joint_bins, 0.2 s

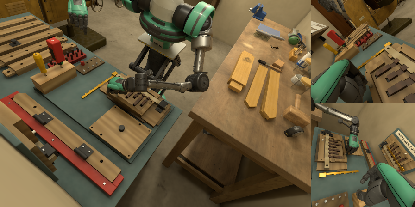R joints 117 81 -95 125 106 -64 -5, 417 -207 1069, 0 1 -100, 64 77 1, 9, tips 15 30 124, 16 64 126, 6 43 74, -10 40 66, -22 39 59. L joints 47 32 -39 93 85 -78 -53, 488 57 885, 1 -15 -99, 0 99 -15, 0, tips 21 -44 80, 17 -50 125, 6 -43 74, -10 -40 66, -23 -39 60. Torso joints 251. Base. Camera 907 410 1515, -61 -20 -77, -54 82 21

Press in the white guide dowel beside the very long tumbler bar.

128 128 128 128 128 128 128 23 128 128 128 128 128 128 128 128 128 128 128 128 128 128 128 127 129 129 129 129 128 128 0 128 128 128 128 129 127 128 128 128 128 128 128 128 128 128 128 128 128 128
